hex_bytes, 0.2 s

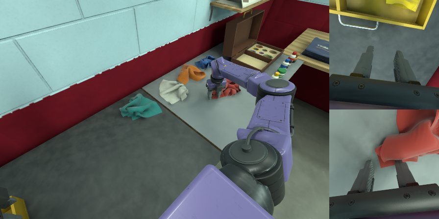R 293 630 659, 11 99 3, 98 -12 18, 43. L -402 475 61, -7 100 7, -68 -10 73, 42. Base. Head -43 49. Camera 645, 0 75 66, 100 0 0

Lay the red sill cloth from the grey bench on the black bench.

7FB8207EC82D7F080483C8008008008008008008E7800800800800800
